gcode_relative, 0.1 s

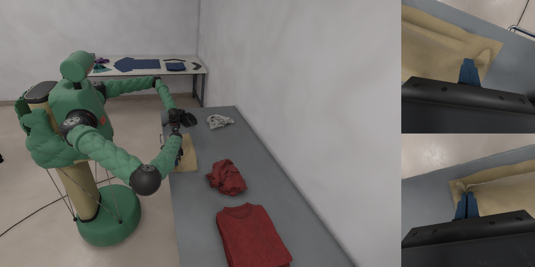R 592 -212 839, 0 0 -100, -1 100 0, 2. L 611 97 841, 0 0 -100, -10 99 0, 0. Base. Camera 492 -1208 1814, 20 79 -58, 98 -21 5

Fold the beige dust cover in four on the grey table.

T1 G91 G1 X0.0 Y0.0 Z0.0 A0.0 B0.0 C0.0 S0.0
T2 G91 G1 X-1.6 Y2.3 Z0.7 A0.0 B0.0 C3.8 S17.0
